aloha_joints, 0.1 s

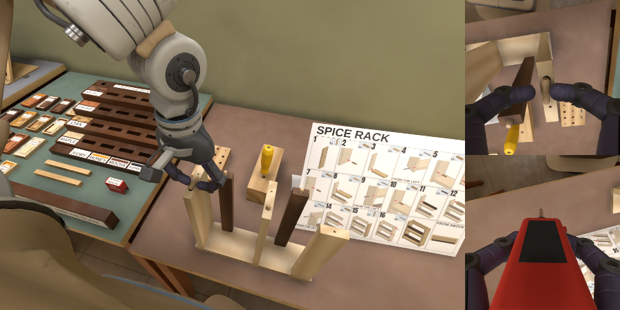R joints 127 39 -104 121 -84 28 80, 329 -262 294, 0 0 -100, 0 100 0, 34, tips 0 -27 145, 0 24 146. L joints 131 36 -106 143 -68 26 116, 253 224 269, 0 0 -100, -15 99 0, 13, tips 0 15 130, 0 -14 131. Torso joints 530. Base. Camera 87 40 617, 57 35 -74, 52 -86 0
[2.292, 0.620, -1.851, 2.490, -1.193, 0.455, 2.033, 0.10, 0.000, 0.015, 0.130, 0.000, -0.014, 0.131, 2.215, 0.685, -1.823, 2.117, -1.457, 0.489, 1.398, 0.27, 0.000, -0.027, 0.145, 0.000, 0.024, 0.146, 0.530, 0.000, 0.000, 0.000]

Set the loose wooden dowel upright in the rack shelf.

[2.288, 0.620, -1.853, 2.492, -1.193, 0.450, 2.034, 0.11, 0.000, 0.015, 0.130, 0.000, -0.015, 0.130, 2.217, 0.684, -1.822, 2.116, -1.459, 0.491, 1.397, 0.15, 0.000, 0.012, 0.126, 0.000, -0.028, 0.109, 0.530, 0.000, 0.000, 0.000]
